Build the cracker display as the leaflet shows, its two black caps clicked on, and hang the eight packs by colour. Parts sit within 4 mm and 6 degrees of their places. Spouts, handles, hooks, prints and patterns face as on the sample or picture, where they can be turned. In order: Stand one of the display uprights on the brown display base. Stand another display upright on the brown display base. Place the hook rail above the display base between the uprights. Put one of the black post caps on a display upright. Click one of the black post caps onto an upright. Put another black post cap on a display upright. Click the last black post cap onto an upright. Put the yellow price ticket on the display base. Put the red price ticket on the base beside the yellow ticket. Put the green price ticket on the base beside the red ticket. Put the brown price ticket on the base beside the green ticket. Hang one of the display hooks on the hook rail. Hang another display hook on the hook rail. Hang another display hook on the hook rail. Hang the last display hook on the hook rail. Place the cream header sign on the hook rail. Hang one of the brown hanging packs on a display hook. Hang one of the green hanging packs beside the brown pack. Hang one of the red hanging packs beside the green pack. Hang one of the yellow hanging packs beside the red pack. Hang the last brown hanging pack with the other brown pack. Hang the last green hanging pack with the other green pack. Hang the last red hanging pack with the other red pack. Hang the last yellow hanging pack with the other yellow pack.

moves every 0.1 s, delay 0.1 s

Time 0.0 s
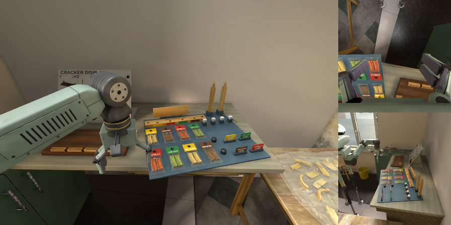C529 R467589330500600500402500481120e414550260 E489529

hold
R500497500
R500492500e500492500
R500488500e500487500
R500489500e500488500
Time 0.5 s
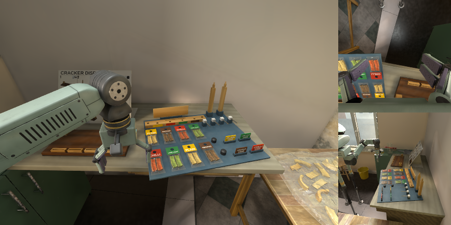C529 R467589330500600500402500481120e414551260 E489529

hold
hold
hold
hold
R507498502500500500460
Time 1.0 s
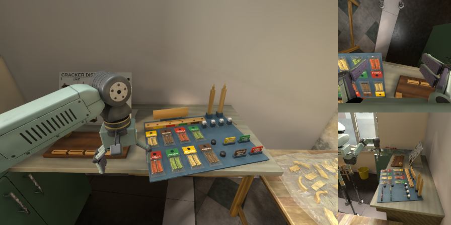C529 R467589330500600500402500481120e414550260 E489529

R516496506500500500460
R530493511500501500460
R540491515500502500460
R548488517500502500460
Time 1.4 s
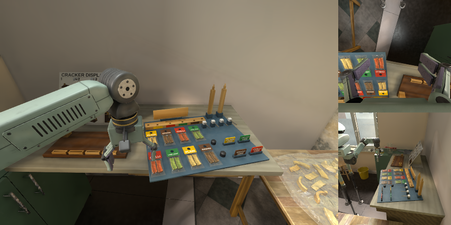C529 R474587332500600500402500482110e416547266 E489529

R552487519500502499460e523490549
R553487519501501499460e525493549
R554488520501501499460e528499551
R553488519501502499500e532501548
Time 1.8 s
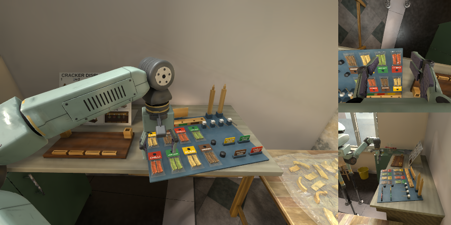C529 R495583340500600500401500484074e426542285 E489529

R552488519501502498500
R552488519e538498540
R553487519501501499500e542501541
R553488519500502499500
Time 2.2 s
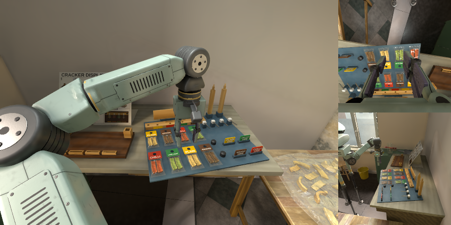C529 R518577348502600501401502486044e441541304 E489529

R551488519500502500500
R551488518501502500500
R549488518501502500500
R544490517500501501500
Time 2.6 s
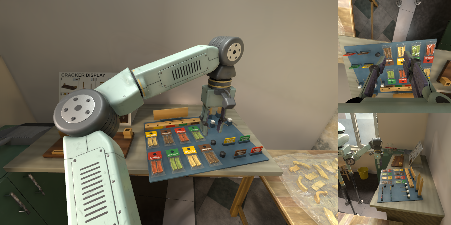C529 R540572356501600500401501489043e462539317 E489529

R536492514500501501500
R525494510
R515496506
R506498503501500500500
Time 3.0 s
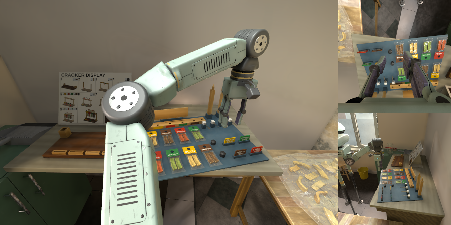C529 R556568361500600499400500491043e480537323 E489529

hold
hold
hold
B503499501
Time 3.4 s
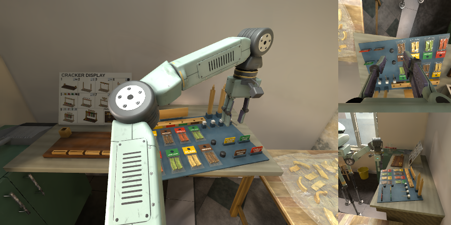C529 R557568362500600500400500491043e482537323 E489529

B511497503
B522493506
B534489510
B545486513
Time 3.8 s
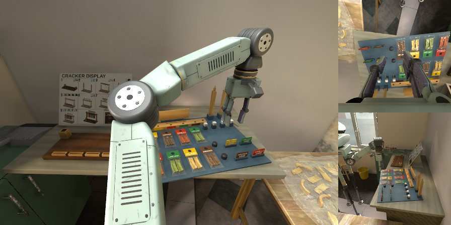C529 R557567362500600500400500491043e482537323 E489529

B553484516
B559482517
B562481518
B564481518
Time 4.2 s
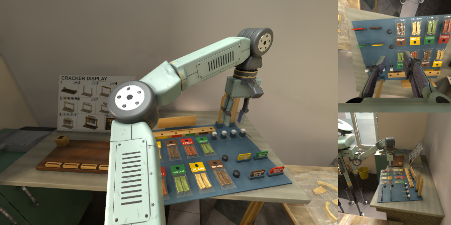C529 R557568362500600500400500490043e482537323 E489529

B564481519
B560482517
B554484516
B545487513
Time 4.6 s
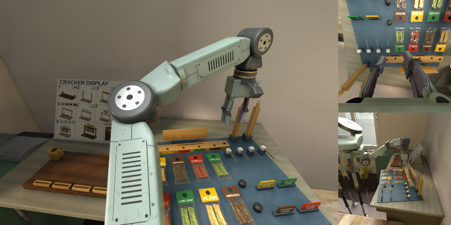C529 R557568362500600500400500490043e482537322 E489529

B535490510
B524492507
B512496504
hold
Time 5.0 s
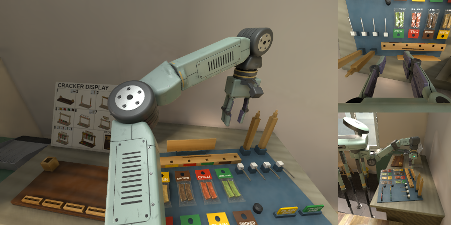C529 R557568362500600500400500491043e482537322 E489529

hold
hold
hold
hold
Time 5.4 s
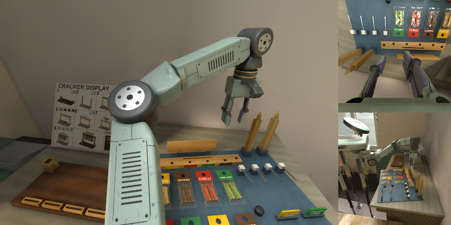C529 R557568362500600500400500491043e482537323 E489529

hold
R501499500
R505497502
R511495504501500499500
R517492506504501496500
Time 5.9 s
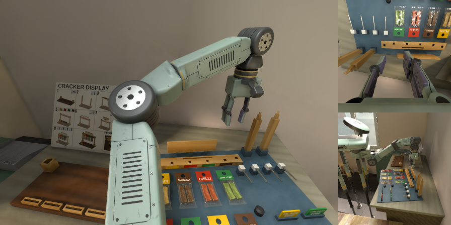C529 R558567362500600500400500490043e483537323 E489529

R520489508507501493500e506503503
R522488509508501491500e504508505
R525489510507501492500e510506505
R531488512502501498500
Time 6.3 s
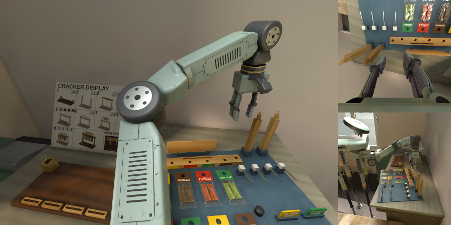C529 R566563365509599508401509492043e486538324 E489529

R537486513496501505500
R536487511494501508500
R530490509495501507500
R521497506496500505500
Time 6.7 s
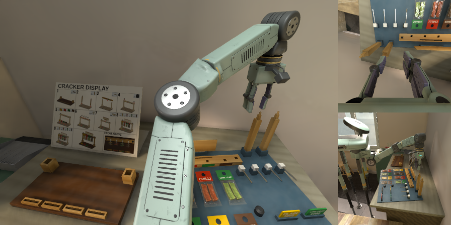C529 R580558370506600504400506493043e509537323 E489529

R515506504497500503500e537502488
R508511503499500502500e516501495
R503510502e499501501
R500506500
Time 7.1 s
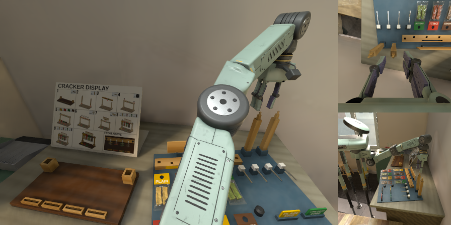C529 R587559372500600500400500494043e527538319 E489529

hold
hold
R500500500
hold
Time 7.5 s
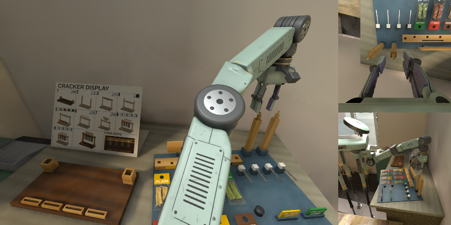C529 R587560372500600500400500494043e525538320 E489529

hold
R501506502
R501512503499500500500
R501521503
R500528501
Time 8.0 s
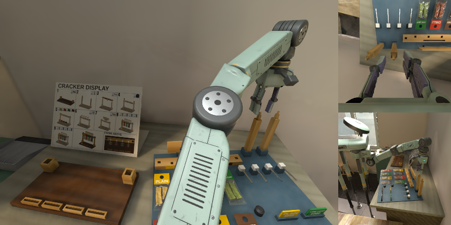C529 R588564373500600499400500493043e525539320 E489529

R500531500
R500531500
R500529500
R500527500
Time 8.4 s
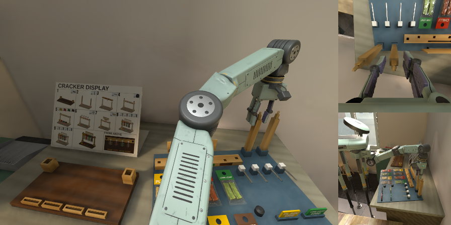C529 R588577373500600499400500494043e517544325 E489529

R500520500
R500514500
R500507499
hold
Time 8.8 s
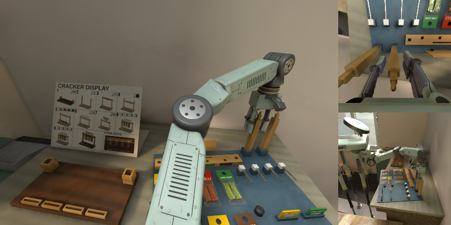C529 R588585373500600499400500494044e514547328 E489529

hold
R500500500500500500466
hold
hold
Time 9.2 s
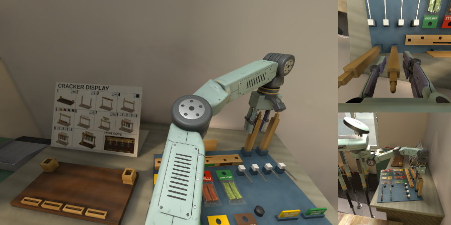C529 R588585373500600499400500494040e513548328 E489529

hold
hold
hold
hold
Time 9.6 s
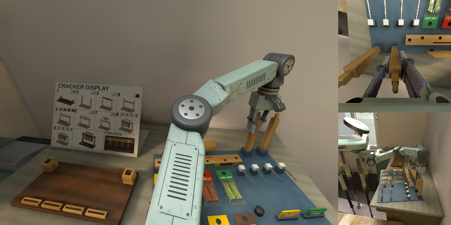C529 R588585373500600499400500494020e513548328 E489529

hold
hold
hold
R500492500
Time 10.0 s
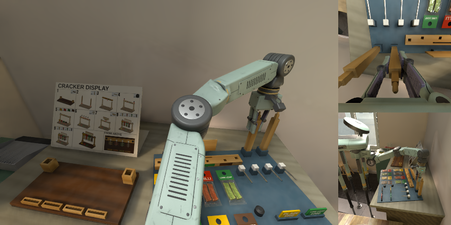C529 R588585373500600499400500494020e513548328 E489529

R500483500
R500473500
R499467500
R492467499500499500500
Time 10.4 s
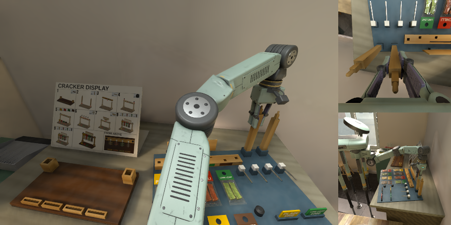C529 R588577373500600499400500494020e516545326 E489529

R482469497501497500500
R468476495500494500500
R457483493500492500500
R448488492499490500500
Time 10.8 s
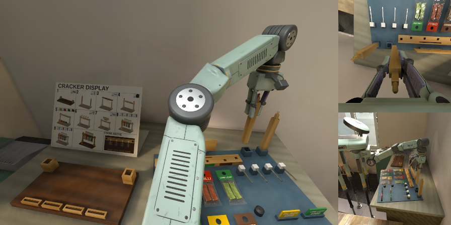C529 R578565372501600500401500488020e512539324 E489529

R445490492499489501500
R443492492499489501500
R444494491499490500500
R444496492499490500500e449503492
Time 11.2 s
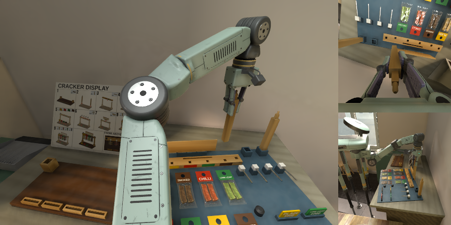C529 R555561368500600500404500473020e488535322 E489529

R443497493499489501500e451505490
R443499494499489501500
R444501493499489500500
R444502493500489500500
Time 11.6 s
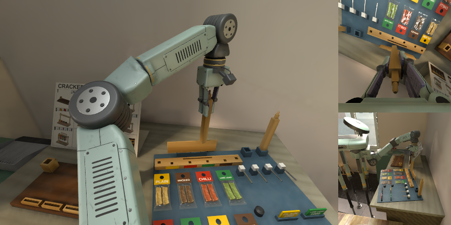C529 R531560365500600500409500458020e467536317 E489529

R444503494499489500500
R443503494499489500500
R444502494499490501500
R445502494500490501500
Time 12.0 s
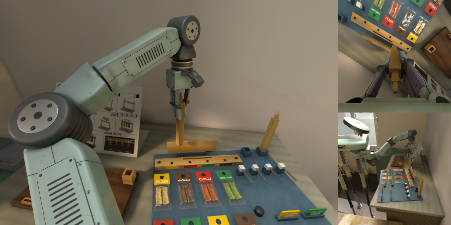C529 R507561362501600500417501444020e449538308 E489529

R444502494500489501500
R444502494500489500500e473501470
R444501495499490500500e478497468
R444501495500490500500e480499470
